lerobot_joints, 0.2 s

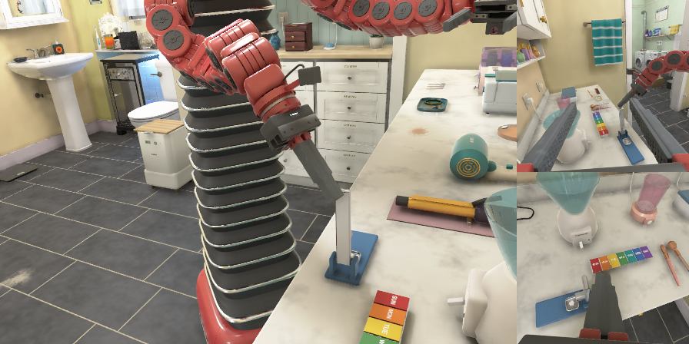R joints 24 11 -29 20 -27 -28 146, 754 -56 178, 63 28 -73, 40 -92 0, 0. L joints 85 20 -30 8 58 -33 101, 661 258 375, 48 -87 -12, -88 -48 -1, 80. Torso joints 787. Camera 1224 -300 457, -88 25 -41, 31 95 -8
{"right_j1.pos": 23.8, "right_j2.pos": 11.0, "right_j3.pos": -28.6, "right_j4.pos": 20.3, "right_j5.pos": -27.0, "right_j6.pos": -27.5, "right_j7.pos": 145.8, "right_grip.pos": 0, "left_j1.pos": 85.4, "left_j2.pos": 19.7, "left_j3.pos": -29.7, "left_j4.pos": 7.8, "left_j5.pos": 58.2, "left_j6.pos": -33.0, "left_j7.pos": 101.4, "left_grip.pos": 100, "t1.pos": 786.8}

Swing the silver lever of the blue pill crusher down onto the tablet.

{"right_j1.pos": 19.4, "right_j2.pos": 9.9, "right_j3.pos": -29.1, "right_j4.pos": 21.8, "right_j5.pos": -30.4, "right_j6.pos": -27.7, "right_j7.pos": 144.9, "right_grip.pos": 0, "left_j1.pos": 85.4, "left_j2.pos": 19.7, "left_j3.pos": -29.7, "left_j4.pos": 7.8, "left_j5.pos": 58.2, "left_j6.pos": -33.0, "left_j7.pos": 101.4, "left_grip.pos": 100, "t1.pos": 786.9}
